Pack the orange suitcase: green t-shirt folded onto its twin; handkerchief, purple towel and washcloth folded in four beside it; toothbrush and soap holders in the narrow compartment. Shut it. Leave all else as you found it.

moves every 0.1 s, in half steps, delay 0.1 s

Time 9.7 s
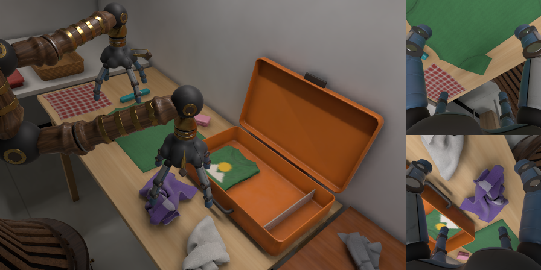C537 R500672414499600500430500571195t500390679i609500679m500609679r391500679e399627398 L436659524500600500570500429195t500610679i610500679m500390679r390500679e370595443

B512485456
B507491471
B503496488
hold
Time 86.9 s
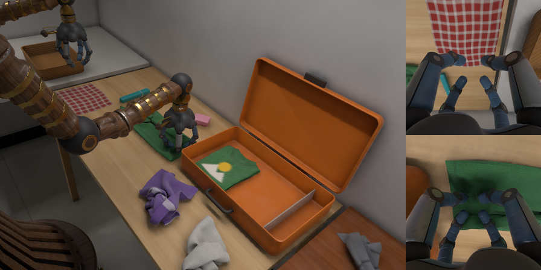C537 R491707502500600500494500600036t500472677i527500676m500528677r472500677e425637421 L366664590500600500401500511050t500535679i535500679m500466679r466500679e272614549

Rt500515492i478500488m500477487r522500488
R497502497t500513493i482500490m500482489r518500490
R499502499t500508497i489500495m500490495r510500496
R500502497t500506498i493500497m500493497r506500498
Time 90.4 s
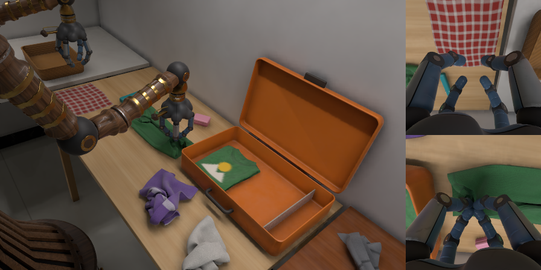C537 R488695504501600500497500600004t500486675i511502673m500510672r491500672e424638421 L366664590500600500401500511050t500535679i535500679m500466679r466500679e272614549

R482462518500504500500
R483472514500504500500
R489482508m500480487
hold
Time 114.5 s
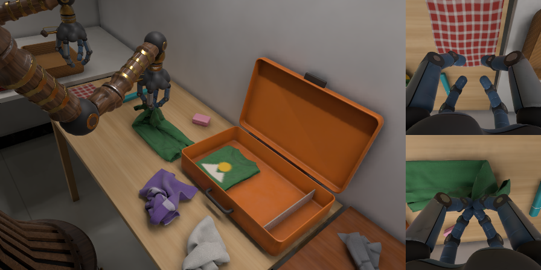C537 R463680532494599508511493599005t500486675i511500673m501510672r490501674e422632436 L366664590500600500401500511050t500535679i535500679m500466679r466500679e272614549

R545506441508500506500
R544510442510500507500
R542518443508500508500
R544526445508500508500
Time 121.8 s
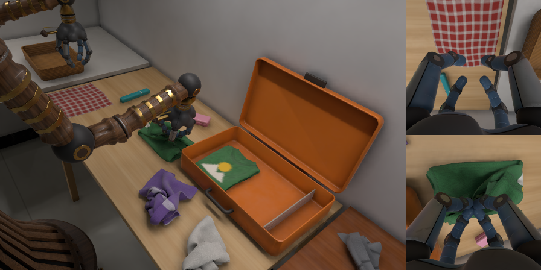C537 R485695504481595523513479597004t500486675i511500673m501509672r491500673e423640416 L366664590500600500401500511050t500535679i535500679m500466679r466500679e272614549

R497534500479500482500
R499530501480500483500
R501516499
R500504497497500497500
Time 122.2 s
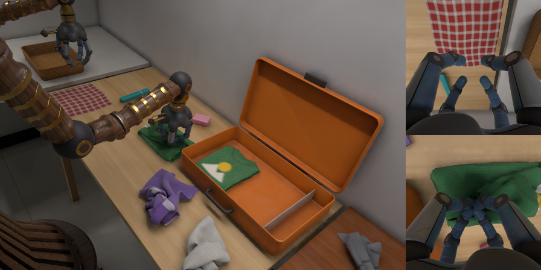C537 R485703504493599509511492599004t500486675i511500673m501509672r491500673e422639418 L366664590500600500401500511050t500535679i535500679m500466679r466500679e272614549

hold
hold
Ri480500487m499482488r520500486
R499498499t500504496i492500494m499494495r507500493
Rt500483502i517500503m499518504r482500503
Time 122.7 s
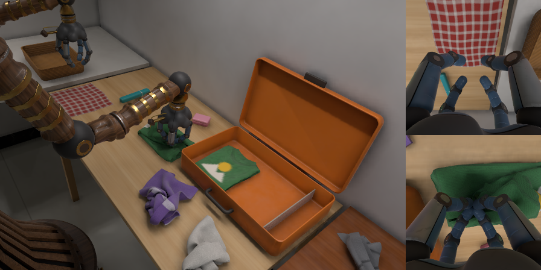C537 R485703504493599508512493599004t500486675i511500673m501509672r491500673e422639419 L366664590500600500401500511050t500535679i535500679m500466679r466500679e272614549

Rt500476502i528500504m499533506r464500505
Rt500470504i527500505m500530506
Ri524500504m500524504r476500504
hold
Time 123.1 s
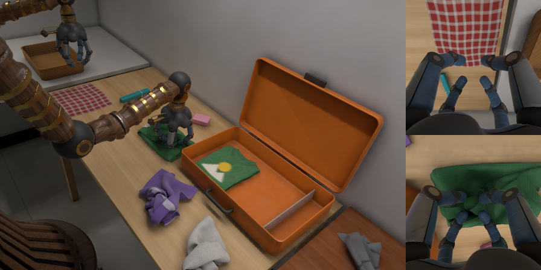C537 R485703504493599508512493599053t500463677i533500676m500535677r463500678e422639419 L366664590500600500401500511050t500535679i535500679m500466679r466500679e272614549

Rt500497501
hold
hold
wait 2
R501488496
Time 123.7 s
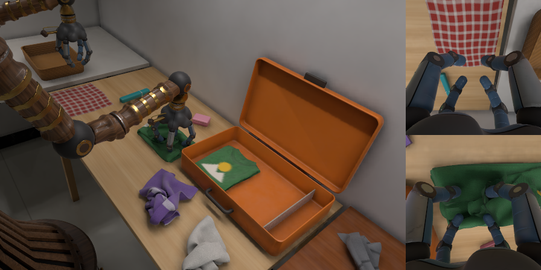C537 R485703504493599508512493599074t500453679i546500679m500546679r453500679e422639419 L366664590500600500401500511050t500535679i535500679m500466679r466500679e272614549

R504474493
R504458493499500499500
R501446493
R500440497496500496500
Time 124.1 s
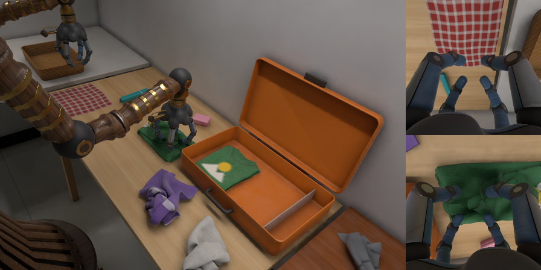C537 R486698503494599508512493599074t500453679i547500679m500547679r453500679e423639419 L366664590500600500401500511050t500535679i535500679m500466679r466500679e272614549

R497442500493500496500
R493442504492500494500
R489446506492500494500
R489454506493500496500
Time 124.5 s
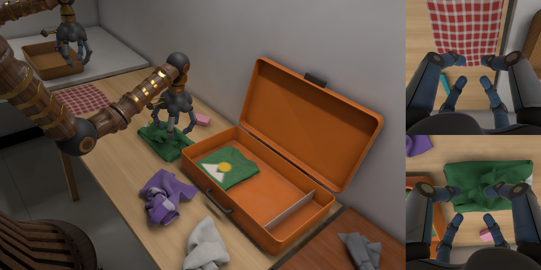C537 R485685503497600504512497599074t500453679i547500679m500547679r453500679e424638421 L366664590500600500401500511050t500535679i535500679m500466679r466500679e272614549

R493468504
R496484501499500499500
hold
hold
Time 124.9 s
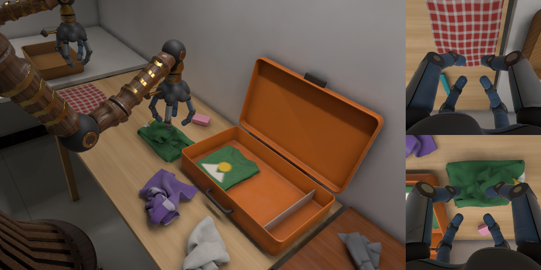C537 R484677505500600500512500599074t500453679i547500679m500547679r453500679e424637423 L366664590500600500401500511050t500535679i535500679m500466679r466500679e272614549

R494502506t500503500i498500500m500497500r503500500
R486506517t500509500i492500500m500491500r509500500
R479514527t500512500i489500500m500488500r513500500
R476520533t500504500i496500500m500496500r504500500
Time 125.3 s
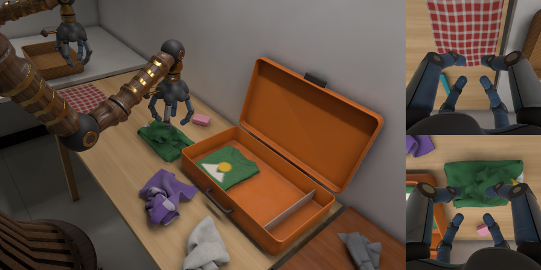C537 R482678507500600500512500599068t500456679i545500679m500544679r456500679e424636424 L366664590500600500401500511050t500535679i535500679m500466679r466500679e272614549

R476526533t500507497i490500497m500490496r510500496
R477530531t500503500i498500500m500497500r503500500
R484536521i497500501m500497501
R489540514t500502499i496500499m500497499r504500499
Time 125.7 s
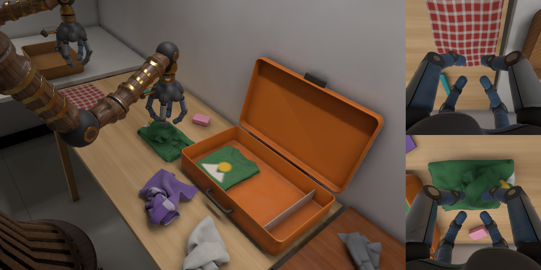C537 R477684515500600500512500599048t500466678i535500677m500534677r467500677e423635428 L366664590500600500401500511050t500535679i535500679m500466679r466500679e272614549

R492544506t500512495i482500493m500483493r518500493
R494548503t500500501i499500500m500500501r499500500
R496548501r495500502
R497544500t500493503m500509504
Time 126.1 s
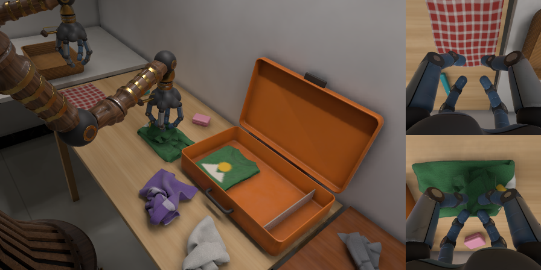C537 R475695517500600500512500599032t500473676i525500675m500525675r476500675e422636428 L366664590500600500401500511050t500535679i535500679m500466679r466500679e272614549

R499536499i504500502r496500502
R500526497t500499500
R500512497i502500501
R500504497
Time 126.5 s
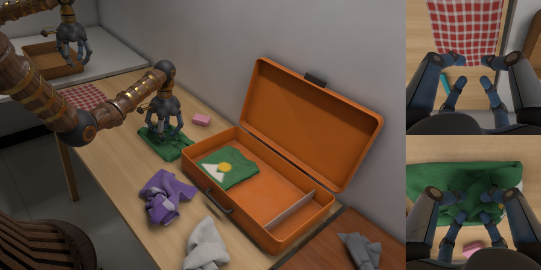C537 R475703518500600500512500599047t500466679i532500678m500533679r467500679e422636428 L366664590500600500401500511050t500535679i535500679m500466679r466500679e272614549

Ri503500501m500502500
hold
Ri504499502r499501500
Rm500502501
Ri504499502m500502501r498501500
Ri504500502
Ri505500502m500502501r498500501
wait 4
Ri505500502
hold
hold
Ri506499503
Rt500502500i502500502m500499500r502500500
Rt500503499i497500499m500496498r505500498
Rt500510496i485500494m500485494r515500494
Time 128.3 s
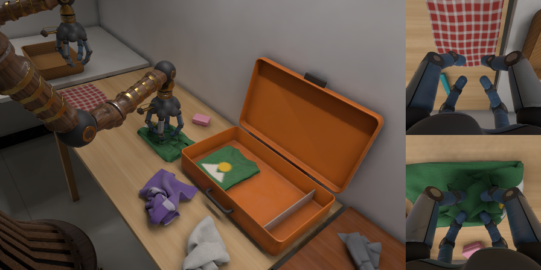C537 R475703518500600500512500599047t500467679i533500679m500534679r466500679e422636427 L366664590500600500401500511050t500535679i535500679m500466679r466500679e272614549

Rt500516492i476500488m500476488r523500488
R500504497t500517492i475500487m500476488r523500488
Rt500514493i479500488m500480489r520500489
Rt500510495i485501492
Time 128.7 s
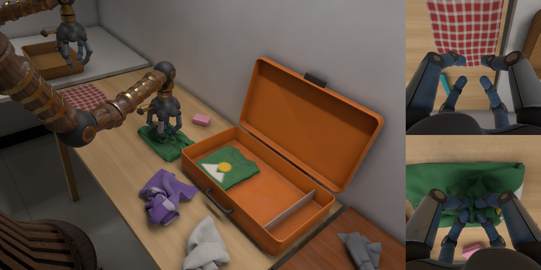C537 R475704518500600500512500599015t500481672i515499671m500516671r485499670e422636427 L366664590500600500401500511050t500535679i535500679m500466679r466500679e272614549

R500500497t500508496i487501493m500486493r513501494
R500502497t500507497i488501494m500488494r511502495
Rt500506498i490501495m500490495r509502496
R500502497t500504499i492501497m500492497r506502497
R500504497t500502500i495501499m500495499r504502499
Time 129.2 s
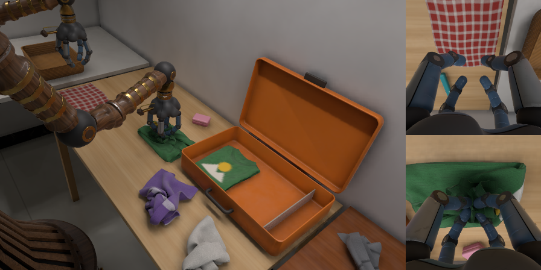C537 R475704518500600500512500599013t500483674i515499672m500515672r486498672e422636427 L366664590500600500401500511050t500535679i535500679m500466679r466500679e272614549

Rt500500501i498501500m500498500r501502500
Rt500499501i501501501m500500501r498502502
Ri500501501r499501501
R499504496t500504498i494501498m500493497r506501498
Rt500507496i490501495m500489494r511501494
Rt500514492i481501488m500479487r520501488
Rt500515492i480501487m500478486r520501487
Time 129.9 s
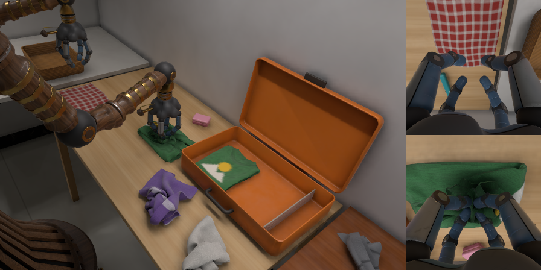C537 R475704518500600500512500599014t500482675i515499673m500516674r485499674e422636427 L366664590500600500401500511050t500535679i535500679m500466679r466500679e272614549

Rt500514492i480501487r520501487
Ri479501487
Rt500514491m500478486
R499504499
hold
hold
hold
R499504496
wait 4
R501492499
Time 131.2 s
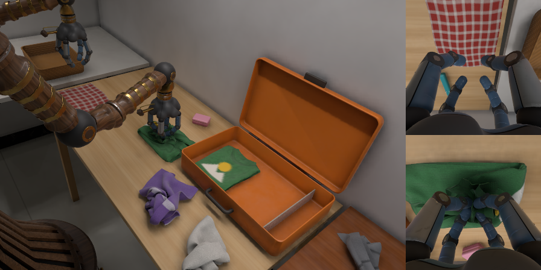C537 R475705518500600500511500599011t500484675i514499673m500515674r488497672e422636427 L366664590500600500401500511050t500535679i535500679m500466679r466500679e272614549

R501480501
R501470504
R501462507500498500500
R500452511500492500500
